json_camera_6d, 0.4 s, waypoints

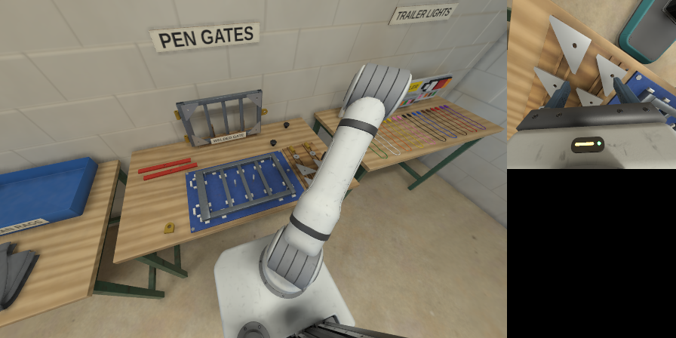R 371 15 875, 0 63 78, -59 63 -51, 82. Base. Camera 776, 0 -63 -78
{"arm": {"position": [0.371, 0.015, 0.875], "rotation": [0.808, 0.458, -0.371, -0.589, 0.626, -0.511], "gripper": 0.082}, "base": [0.000, 0.000, 0.000]}

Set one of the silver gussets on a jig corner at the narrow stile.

{"arm": {"position": [0.437, 0.040, 0.881], "rotation": [0.907, 0.326, -0.265, -0.420, 0.705, -0.572], "gripper": 0.082}, "base": [0.000, 0.000, 0.000]}
